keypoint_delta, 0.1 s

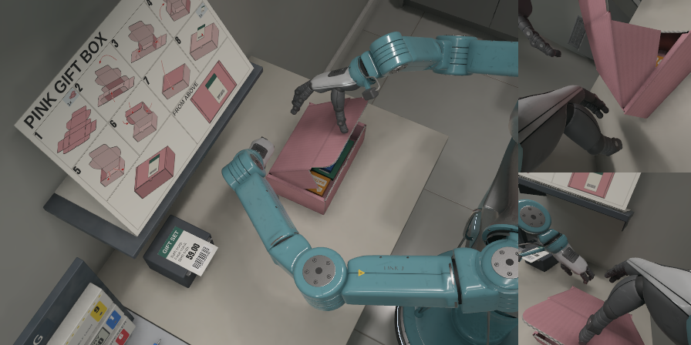R 56 1154 757, -21 91 -37, -87 0 48, 96, tips 15 -12 122, 21 106 124, 4 107 125. L -97 1281 712, -28 95 15, -45 1 -89, 54, tips 15 -12 124, 22 -81 126, 4 -81 126. Base. Camera 1377, -6 88 48, 100 7 0

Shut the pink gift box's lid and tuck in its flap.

R500500500501501500500500500t499499499i500501501m500500500 L514516545518506479522508493t500506500i500494500m500494500 B500500500
